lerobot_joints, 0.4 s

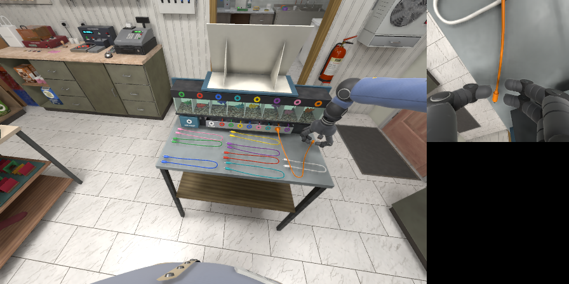R joints 102 52 -122 93 -63 -3 69, 825 -474 32, 14 -7 -99, 48 88 0, 21, tips 0 -22 159, 15 21 160, -15 21 160. Torso joints 741. Base. Camera 136 3 707, 68 9 -73, 13 -99 -1
{"j1.pos": 101.7, "j2.pos": 52.0, "j3.pos": -121.9, "j4.pos": 93.0, "j5.pos": -63.4, "j6.pos": -3.0, "j7.pos": 69.2, "grip.pos": 14, "thumb_x.pos": 0.0, "thumb_y.pos": -22.1, "thumb_z.pos": 158.5, "index_x.pos": 15.2, "index_y.pos": 21.2, "index_z.pos": 160.3, "middle_x.pos": -15.2, "middle_y.pos": 21.2, "middle_z.pos": 160.2, "t1.pos": 741.2, "forward.pos": 0.0, "left.pos": 0.0, "turn_left.pos": 0.0}

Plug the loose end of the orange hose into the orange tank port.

{"j1.pos": 99.0, "j2.pos": 50.3, "j3.pos": -121.8, "j4.pos": 88.1, "j5.pos": -61.4, "j6.pos": -2.3, "j7.pos": 67.0, "grip.pos": 14, "thumb_x.pos": 0.0, "thumb_y.pos": -22.0, "thumb_z.pos": 158.5, "index_x.pos": 15.2, "index_y.pos": 21.3, "index_z.pos": 160.6, "middle_x.pos": -15.2, "middle_y.pos": 21.3, "middle_z.pos": 160.7, "t1.pos": 741.2, "forward.pos": 0.0, "left.pos": 0.0, "turn_left.pos": 0.0}
